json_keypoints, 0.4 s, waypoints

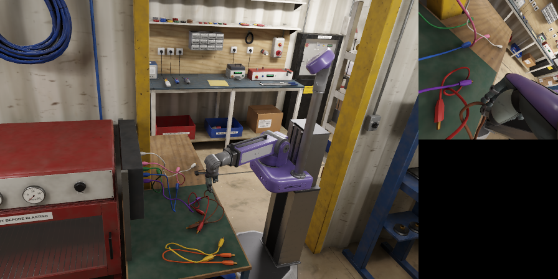R 477 134 125, -12 22 -97, -15 -97 -20, 0, tips 16 39 123, 25 53 121, 8 53 124, -8 29 64, -17 31 57. Base. Camera 954 1485 1157, -28 -85 -45, -96 28 8
{"arm": {"points": [491.2, 107.6, 241.4, 478.7, 143.8, 127.2, 475.8, 124.4, 123.1], "thumb": [15.5, 38.6, 122.5], "index": [24.8, 53.4, 120.7], "middle": [7.5, 52.9, 124.4], "ring": [-7.5, 28.8, 64.2], "little": [-16.9, 31.1, 56.6]}, "base": [0.0, 0.0, 0.000]}

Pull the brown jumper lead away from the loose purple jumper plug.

{"arm": {"points": [500.9, 143.5, 341.6, 490.3, 180.2, 227.4, 493.8, 161.1, 222.7], "thumb": [18.9, 67.9, 107.7], "index": [20.3, 39.6, 114.6], "middle": [4.3, 35.6, 115.1], "ring": [-7.8, 29.1, 63.0], "little": [-16.4, 31.1, 57.4]}, "base": [0.1, 0.0, 0.000]}
